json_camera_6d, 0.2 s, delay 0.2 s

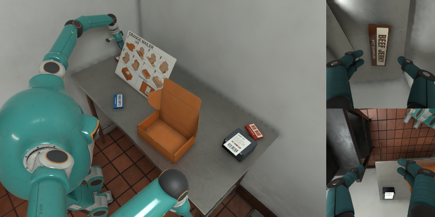R 45 316 694, 10 60 80, -67 -56 50, 78, tips 0 -48 146, 12 46 147, -12 47 147. L -290 -422 1574, 16 58 80, -49 -65 57, 78, tips 0 48 145, 12 -47 147, -12 -47 147. Base. Camera 972, 2 -67 -74
{"right": {"position": [0.045, 0.316, 0.694], "rotation": [-0.740, 0.578, -0.344, -0.666, -0.556, 0.498], "gripper": 0.078, "thumb": [0.000, -0.048, 0.146], "index": [0.012, 0.046, 0.147], "middle": [-0.012, 0.047, 0.147]}, "left": {"position": [-0.290, -0.422, 1.574], "rotation": [-0.854, 0.487, -0.180, -0.494, -0.655, 0.572], "gripper": 0.078, "thumb": [0.000, 0.048, 0.145], "index": [0.012, -0.047, 0.147], "middle": [-0.012, -0.047, 0.147]}, "base": [0.000, 0.000, 0.000]}

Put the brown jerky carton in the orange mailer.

{"right": {"position": [0.045, 0.316, 0.694], "rotation": [-0.740, 0.578, -0.344, -0.665, -0.557, 0.497], "gripper": 0.078, "thumb": [0.000, -0.049, 0.146], "index": [0.012, 0.047, 0.147], "middle": [-0.012, 0.047, 0.147]}, "left": {"position": [-0.289, -0.403, 1.592], "rotation": [-0.847, 0.497, -0.188, -0.506, -0.650, 0.567], "gripper": 0.078, "thumb": [0.000, 0.048, 0.145], "index": [0.012, -0.047, 0.147], "middle": [-0.012, -0.047, 0.147]}, "base": [0.000, 0.000, 0.000]}
